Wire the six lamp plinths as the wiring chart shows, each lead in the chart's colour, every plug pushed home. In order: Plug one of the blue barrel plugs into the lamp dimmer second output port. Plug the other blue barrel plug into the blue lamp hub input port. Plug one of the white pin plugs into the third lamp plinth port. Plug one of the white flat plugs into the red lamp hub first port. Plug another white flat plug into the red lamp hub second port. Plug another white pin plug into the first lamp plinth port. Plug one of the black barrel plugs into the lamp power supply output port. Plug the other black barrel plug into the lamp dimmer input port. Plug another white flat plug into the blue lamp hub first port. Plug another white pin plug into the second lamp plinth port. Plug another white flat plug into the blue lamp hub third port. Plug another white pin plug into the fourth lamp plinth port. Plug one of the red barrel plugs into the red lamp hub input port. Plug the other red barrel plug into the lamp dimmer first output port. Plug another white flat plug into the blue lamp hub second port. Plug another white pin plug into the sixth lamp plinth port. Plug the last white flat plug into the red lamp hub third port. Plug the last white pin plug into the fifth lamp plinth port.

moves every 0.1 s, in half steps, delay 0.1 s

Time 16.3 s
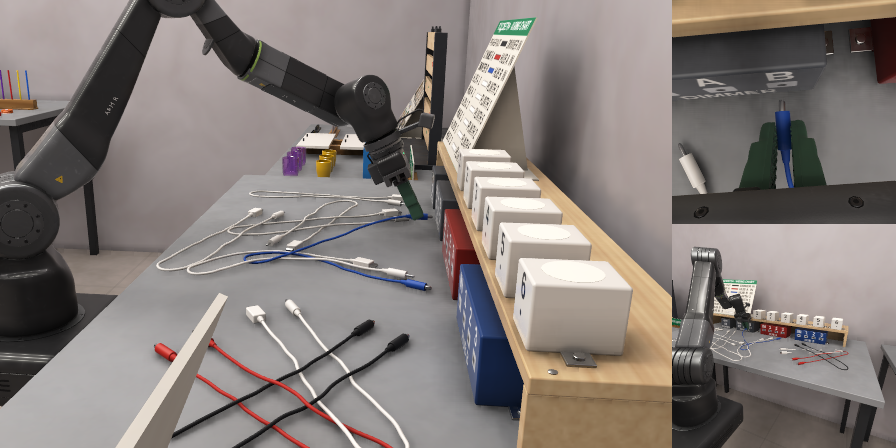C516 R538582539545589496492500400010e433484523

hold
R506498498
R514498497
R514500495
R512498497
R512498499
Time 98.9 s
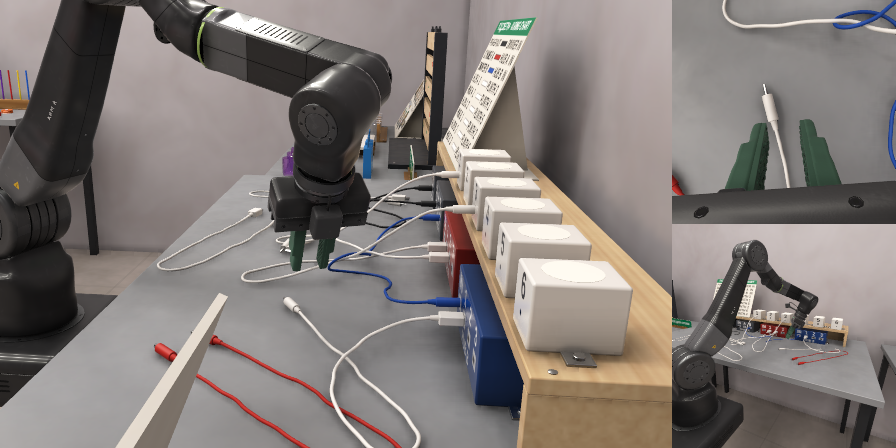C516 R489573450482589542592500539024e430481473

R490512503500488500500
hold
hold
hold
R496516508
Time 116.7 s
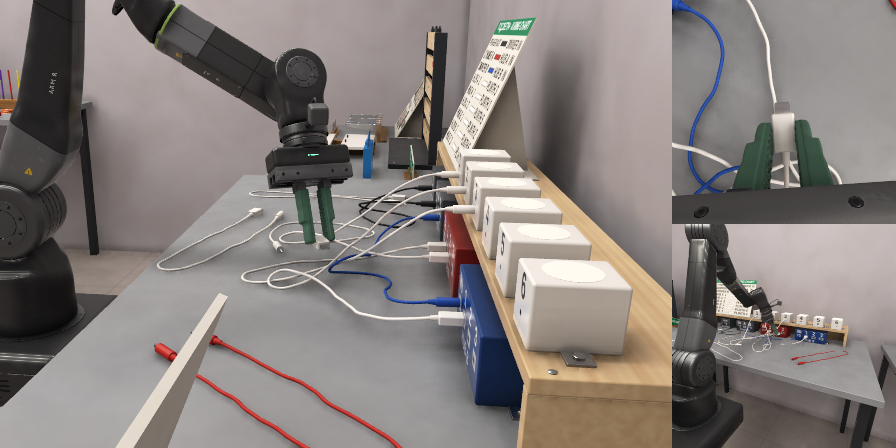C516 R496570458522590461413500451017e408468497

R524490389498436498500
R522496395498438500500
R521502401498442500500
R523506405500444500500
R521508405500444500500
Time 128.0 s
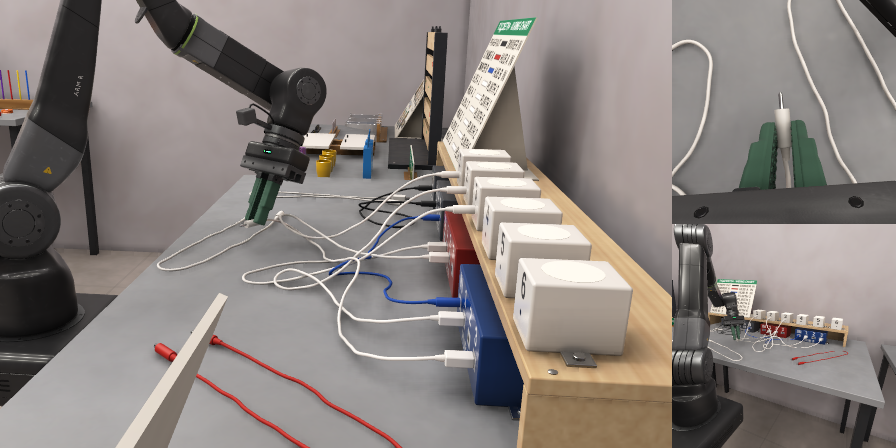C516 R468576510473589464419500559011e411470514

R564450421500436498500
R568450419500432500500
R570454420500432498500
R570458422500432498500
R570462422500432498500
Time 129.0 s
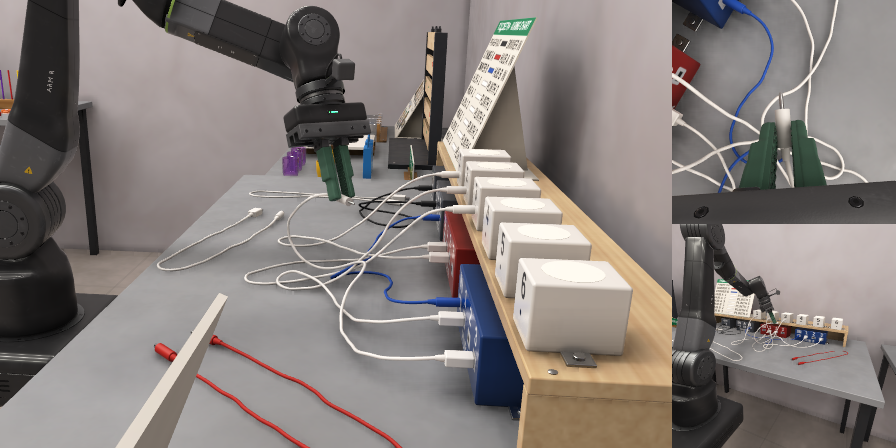C516 R506556467526590465420500440011e407468498

R568502427500432498500
R566506427500432498500
R564508431500434500500
R561508441500442500500
R557508453500454500500
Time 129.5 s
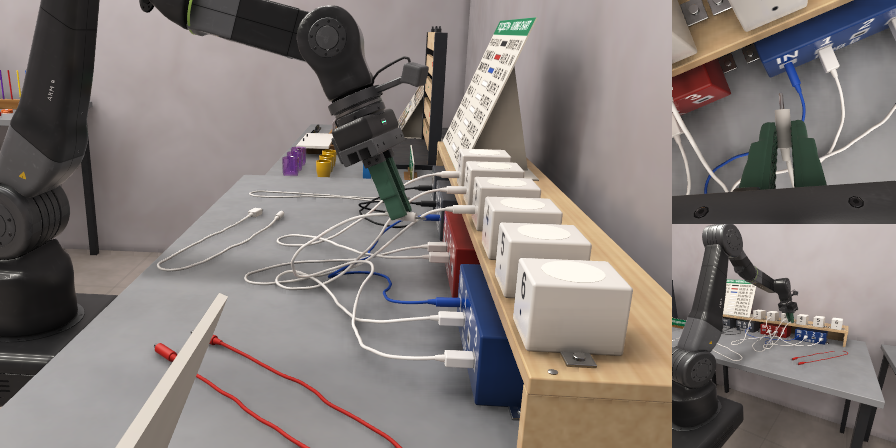C516 R524557447541590488472500404011e421474487

R548506470498472498500
R537506486498488498500
R518502497500496500500
hold
R498496500
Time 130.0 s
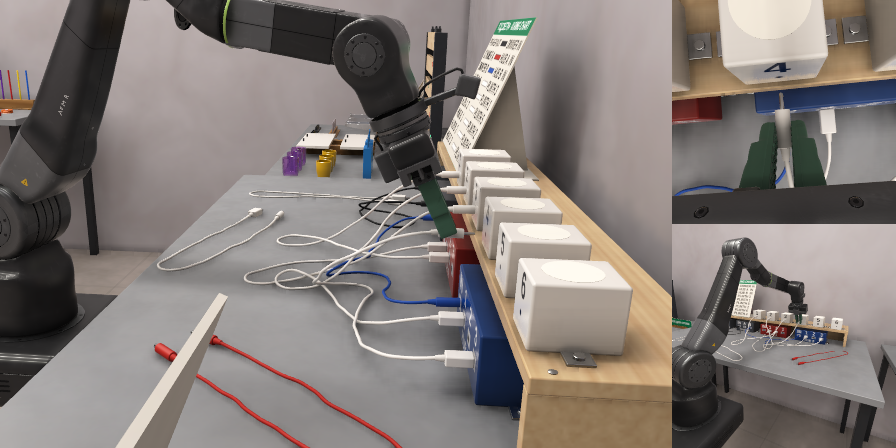C516 R534559441543590496490500400011e429479483

hold
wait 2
R498498502
R498498504
hold
hold
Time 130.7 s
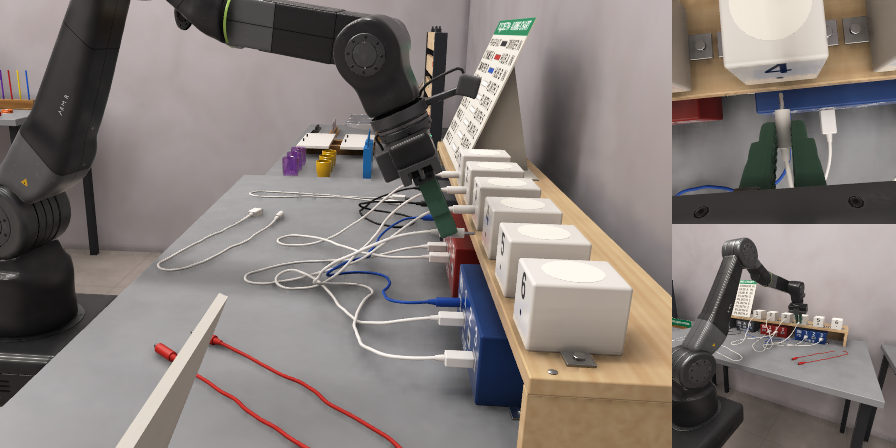C516 R534559442543590496490500400011e429479483

hold
R508498500500498498500
R516498499
R516500499
R516500499
R518498499
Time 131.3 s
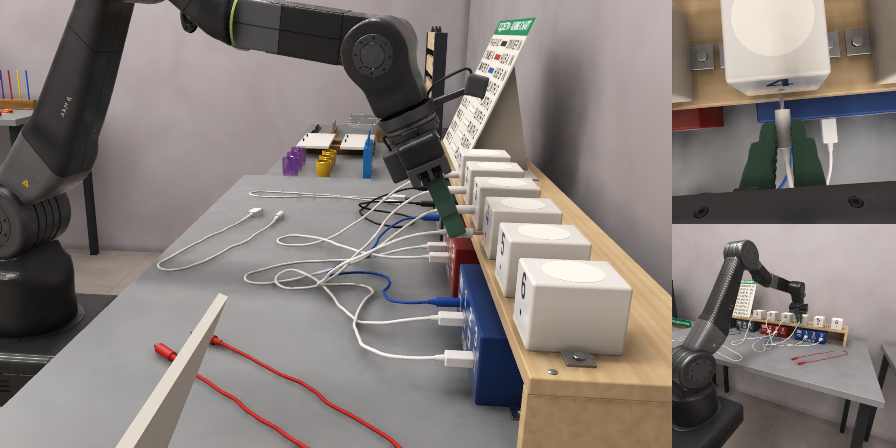C516 R538559441543590496491500400011e432481482

R520498501
R522498499
R522498499
hold
hold
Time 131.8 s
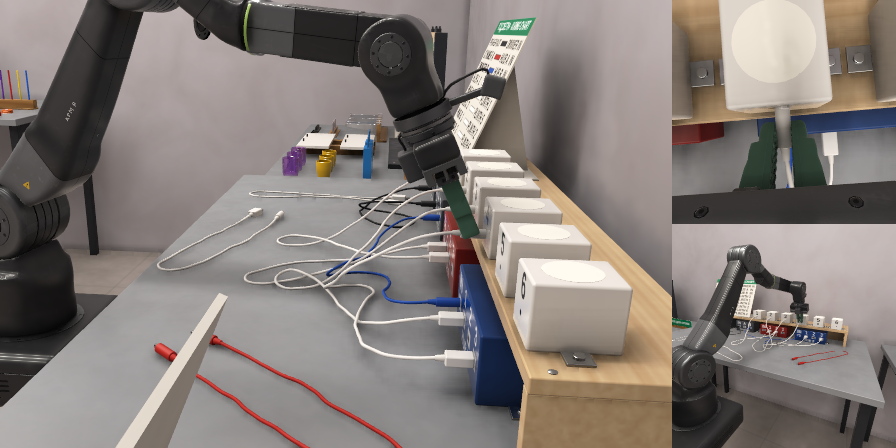C516 R541559441541591497491500400011e436483481

R504498502
R496498502
R494496502
hold
hold
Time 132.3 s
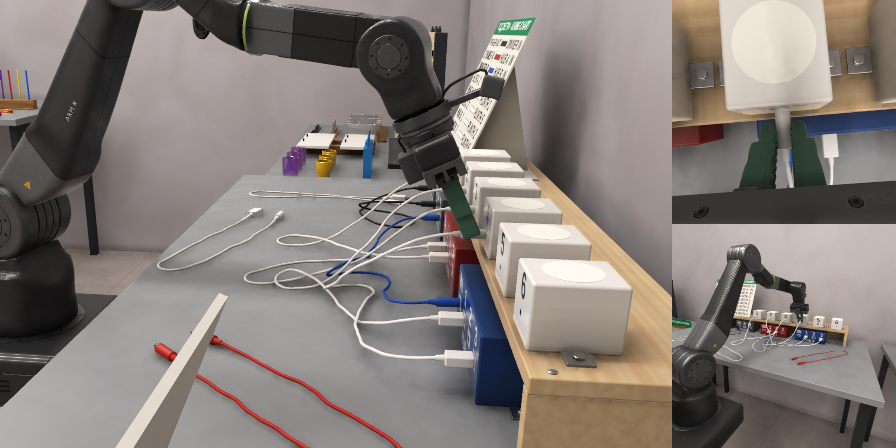C516 R541559441543590496491500400011e434482482

R498496504
R500496504500500500512
hold
hold
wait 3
R496496500
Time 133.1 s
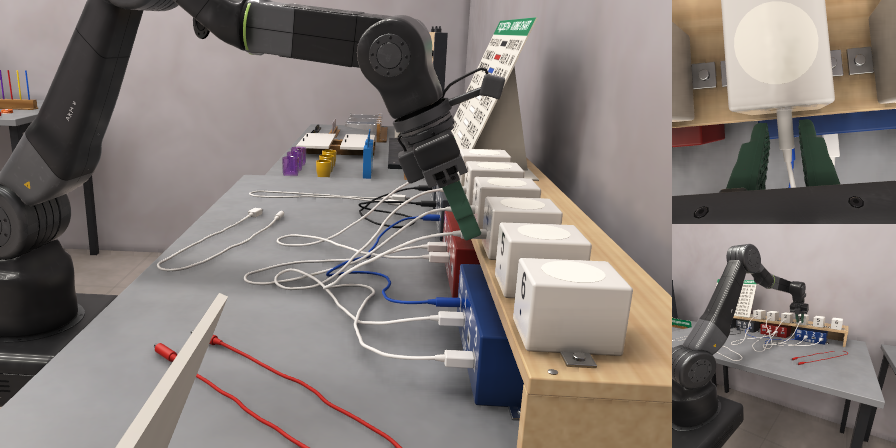C516 R541559441543590496491500400023e434482482

R488480499500498500500
R478462501500496500500
R462460498500486498500
R450474493500474496500
R437494487500456496500
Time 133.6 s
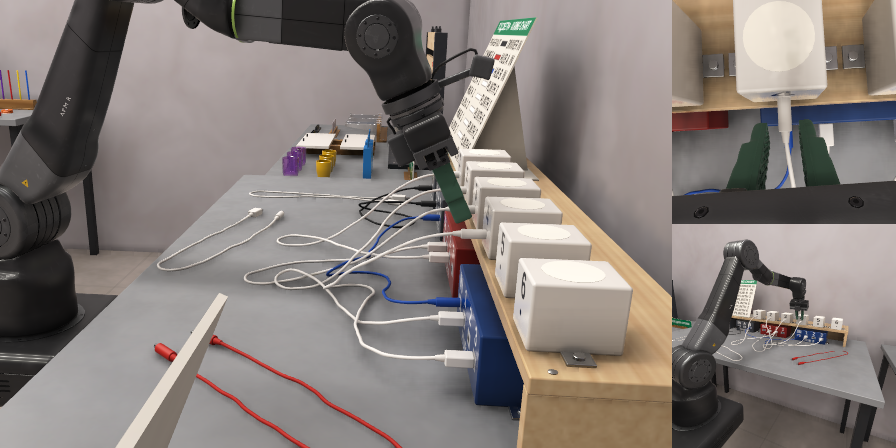C516 R535552441544590500499500400023e427478481

R425512480500442496500
R419522478502434494500
R415524478502430494500
R413522477504430494500
R411522477504430494500
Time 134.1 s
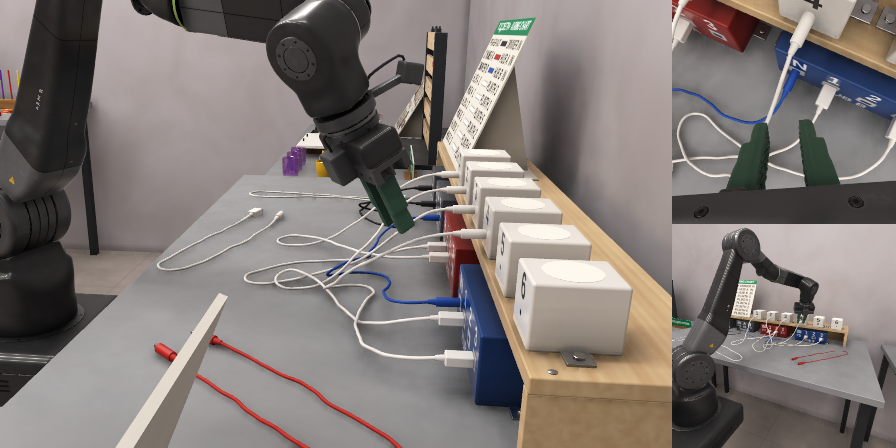C516 R514557435541587527554500416023e419475472

R409522477504430496500
R409522477506430496500
R409522475506428498500
R407524473506428498500
R405524473506430500500
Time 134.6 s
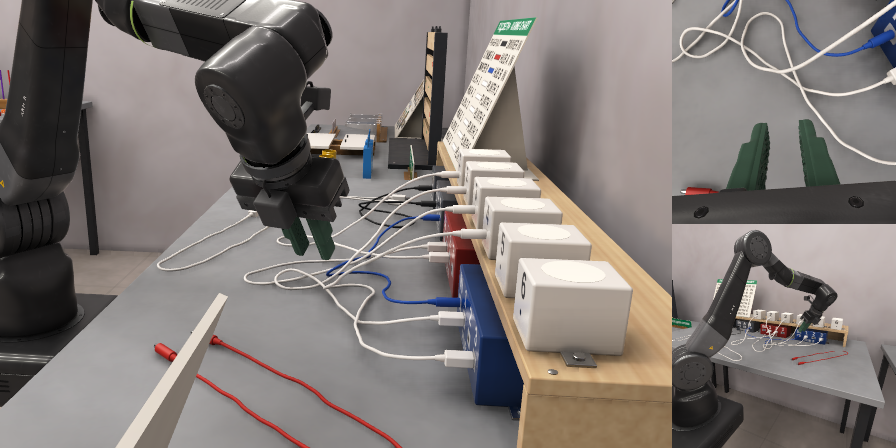C516 R489563428518583552595499469023e420480461

R403524471506430502500
R405522471506430502500
R407522471508430502500
R413522471506434504500
R423522474504444506503
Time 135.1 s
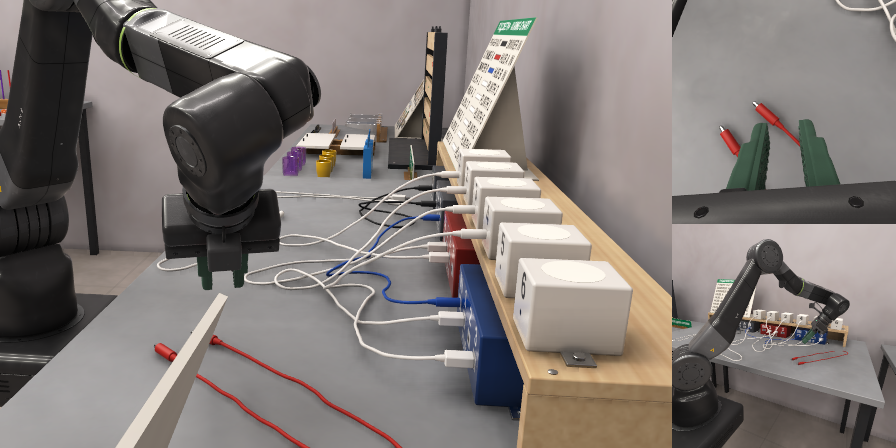C516 R463570420481579558594499534023e423485454

R447524481502462504500
R471526488500478502500
R486516495
hold
hold
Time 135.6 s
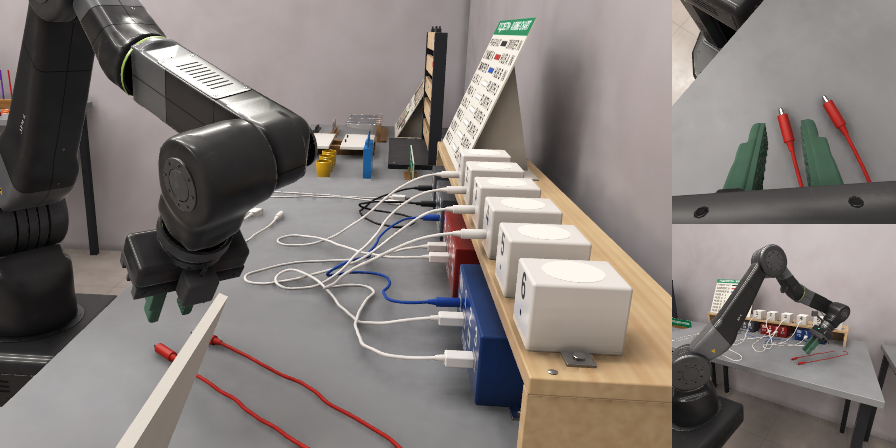C516 R453575416465578552583499556026e425486452

hold
hold
hold
R496518508
R491538514500498500500
R491546516
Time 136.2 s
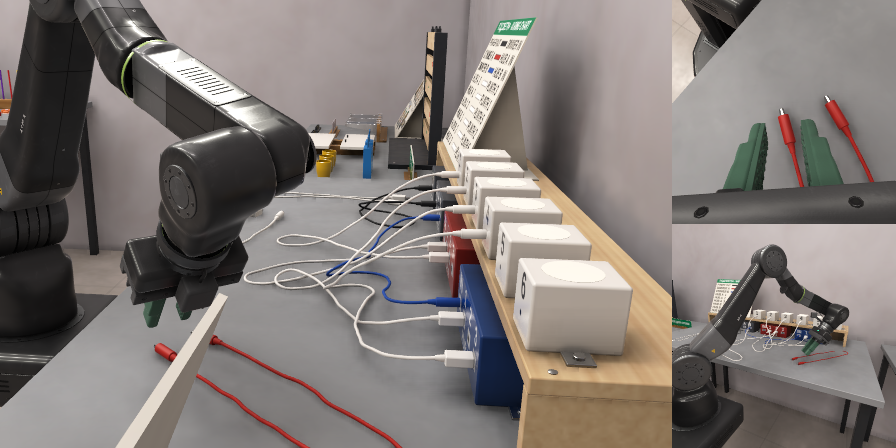C516 R453579418465578552583500556026e426487452

R491546516
R493540510
R496528506
R498514504
hold
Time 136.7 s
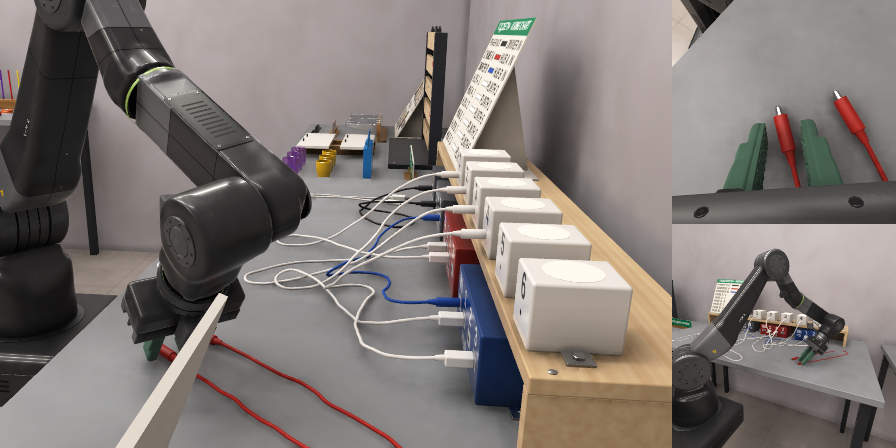C516 R451589420464578552582500557026e428489450

hold
R500498500500500500482
hold
R498498502
hold
hold
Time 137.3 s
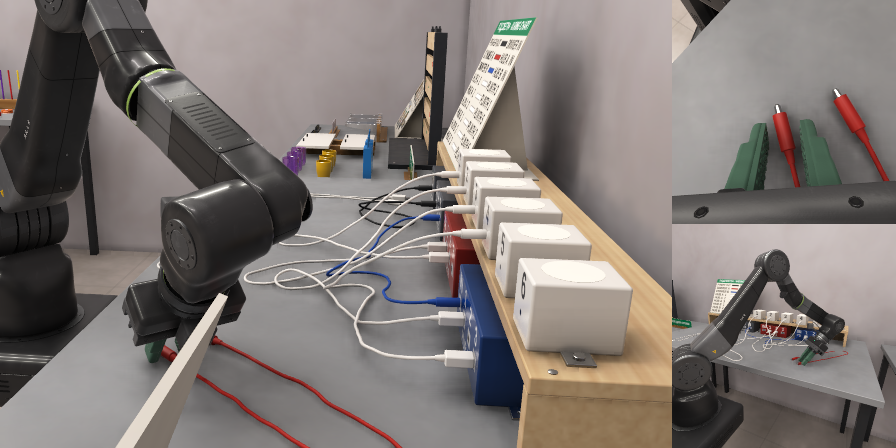C516 R451589420464578552582500557011e428489450

hold
R498496502
R498480502498500500497
R496464502498500500497
R498458500500500500497
R500464498500500500504
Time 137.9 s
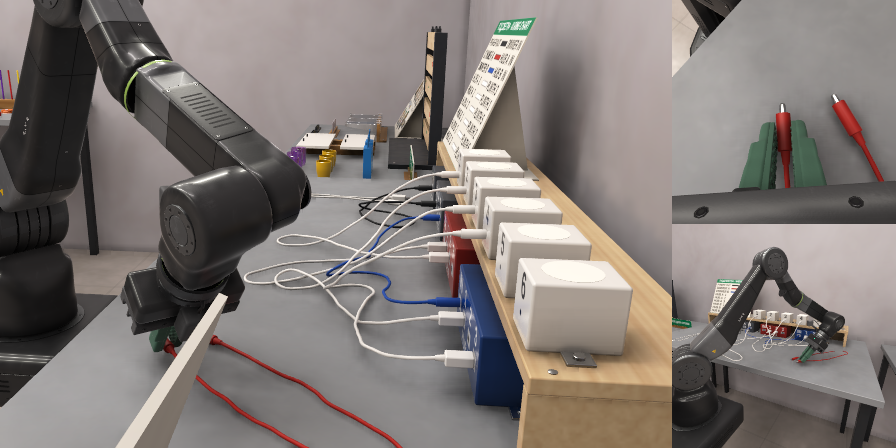C516 R451584420464578551582500557011e426487452

R500480498
R500492500
hold
hold
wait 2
R493486516500508500500
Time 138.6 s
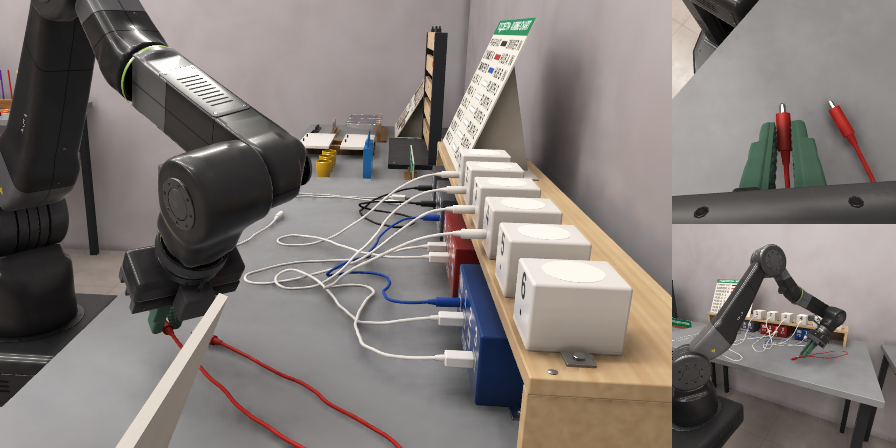C516 R452580419464578552582500557011e425486453

R488470533500520500500
R481450553500532500500
R476436569500542500500
R478428581500550498500
R481424589500556498500
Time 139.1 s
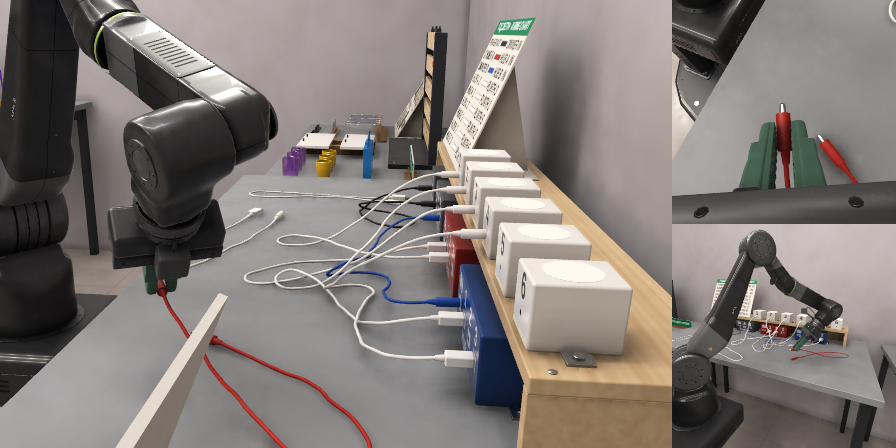C516 R448568432480578559595500532011e409474465

R487426595502562500500
R497430598502566500500
R509436601500568500500
R521444603500570500500
R539460602500572500500
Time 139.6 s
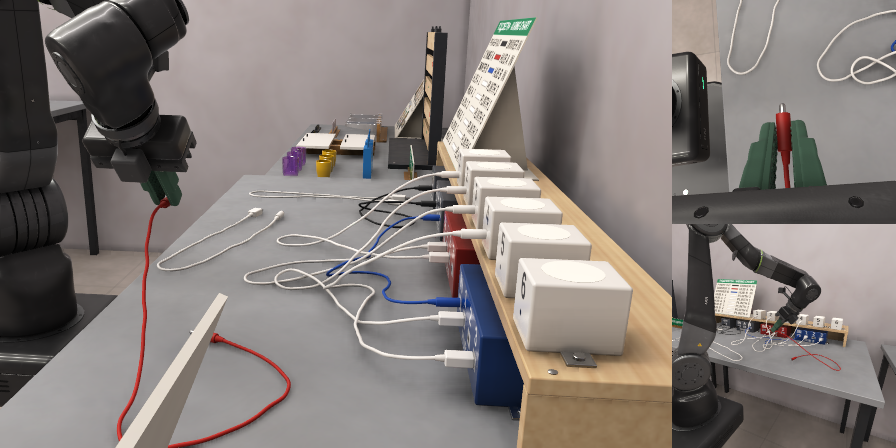C516 R447550459518578559596500471011e380463493

R555476597500572500500
R572494588500568498500
R584512578500562498500
R593528567502556498500
R599538557500550498500
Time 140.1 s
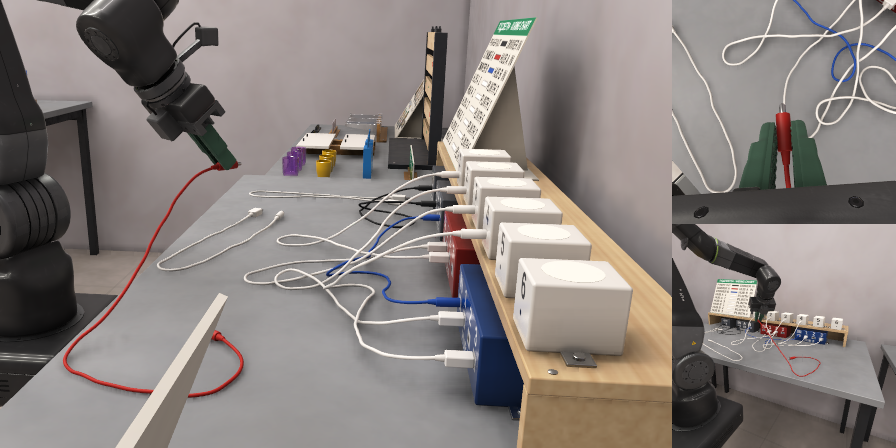C516 R466548483550579537559500420011e362464501

R601546551500544498500
R600548547500542498500
R596548545500540500500
R594546545498538498500
R590544543498534498500
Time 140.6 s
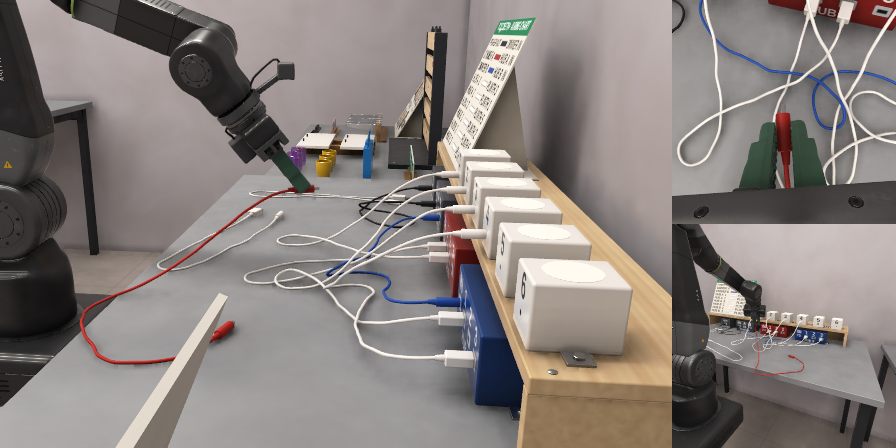C516 R493561496560579513522500402011e384463498

R586540543500532498500
R588542541500528498500
R594548541500524498500
R600550535500518498500
R601548527
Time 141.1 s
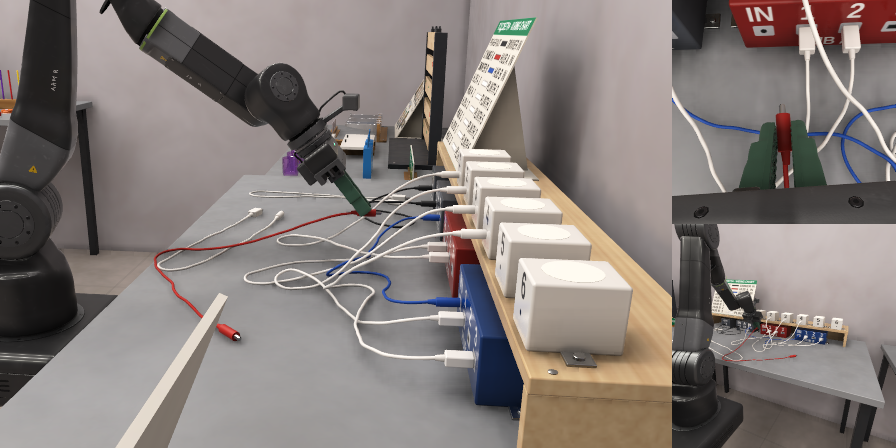C516 R518573507561579496494500400011e414471507

R587540517500502498500
R564528505
R538516500
R516506499
hold
